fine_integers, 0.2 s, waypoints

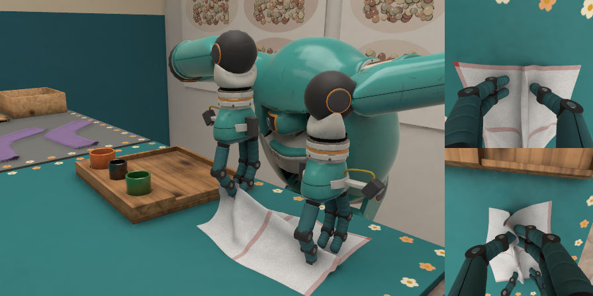R 512 169 70, -3 1 -100, -100 0 3, 0, tips 0 -13 144, 12 0 145, -12 -1 146. L 502 341 17, -1 1 -100, 100 4 -1, 34, tips 0 27 145, 12 -24 146, -12 -24 146. Base. Camera 995 633 341, -66 -69 -28, -72 69 0
51156,16887,7037,22161,-22133,-423,0,0,-1281,14445,1151,-2,14519,-1152,-109,14604,50206,34083,1677,-21689,-22577,10,3360,0,2701,14512,1151,-2353,14620,-1152,-2384,14633,0,0,0

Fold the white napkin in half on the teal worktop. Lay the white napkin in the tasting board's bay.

51173,16322,7040,22151,-22133,-434,0,0,-246,14027,1151,-669,14214,-1152,-1044,14132,50144,33434,1477,-21717,-22507,106,2641,0,2384,14514,1151,-1954,14620,-1152,-1983,14633,2,12,0
